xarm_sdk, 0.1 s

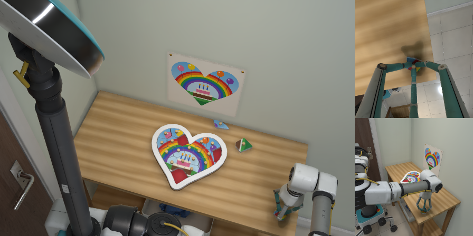R 337 -598 24, 0 0 -100, -77 -64 0, 8, tips 0 -11 198, 8 5 198, -9 5 198. Base. Camera -310 -299 1472, 56 9 -82, 19 -98 2
arm.set_servo_cartesian([336.8, -598.0, 24.2, 180.0, 0.0, -50.2])
arm.set_gripper_position(39)
arm.move_thumb(0.0, -11.3, 198.0)
arm.move_index(8.5, 5.1, 198.1)
arm.move_middle(-8.6, 4.8, 198.1)
base.move(0.0, 0.0, 0.0)

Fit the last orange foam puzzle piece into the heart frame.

arm.set_servo_cartesian([336.8, -598.7, 34.6, 180.0, 0.0, -50.2])
arm.set_gripper_position(0)
arm.move_thumb(0.0, -2.8, 195.9)
arm.move_index(-1.5, -0.9, 195.1)
arm.move_middle(2.1, -1.4, 194.1)
base.move(0.0, -0.1, 0.0)
